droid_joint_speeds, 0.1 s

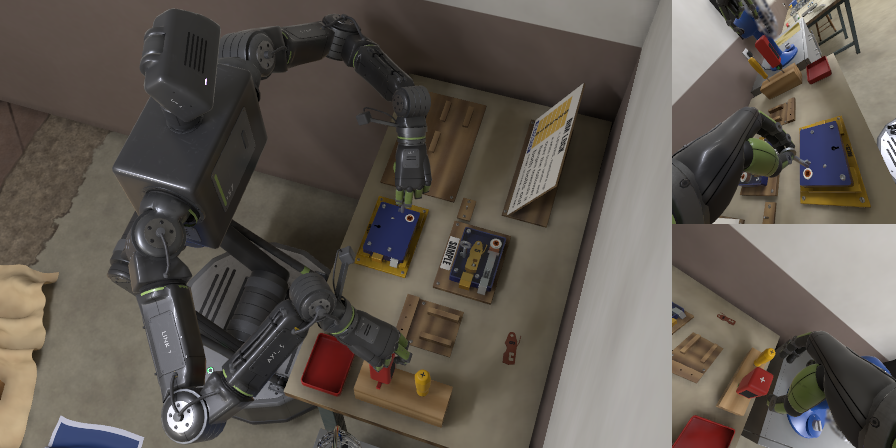R joints 64 56 -46 122 57 -95 55, 471 -242 283, 1 2 -100, 100 -5 0, 59, tips 15 10 124, 23 84 125, 7 84 125, -10 40 66, -21 39 60. L joints 24 51 -30 116 83 -65 -33, 395 152 129, 3 -17 -99, -32 93 -17, 0, tips 15 -40 123, 23 -51 124, 6 -50 125, -10 -42 56, -22 -42 51. Torso joints 444. Base. Camera 669 -725 1755, -22 42 -88, 94 33 -7

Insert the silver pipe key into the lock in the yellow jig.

[0.00, 0.00, 0.00, 0.00, 0.00, 0.00, 0.00, 0.38, 0.000, 0.000, 0.000, 0.000, 0.000, 0.000, 0.000, 0.000, 0.000, 0.000, 0.000, 0.000, 0.000, 0.000, 0.000, -0.08, -0.07, -0.08, 0.07, 0.28, -0.09, -0.59, 1.00, 0.000, 0.000, 0.000, 0.000, 0.000, 0.000, 0.000, 0.000, 0.000, 0.000, 0.000, 0.000, 0.000, 0.000, 0.000, 0.000, 0.000, 0.000, 0.00]
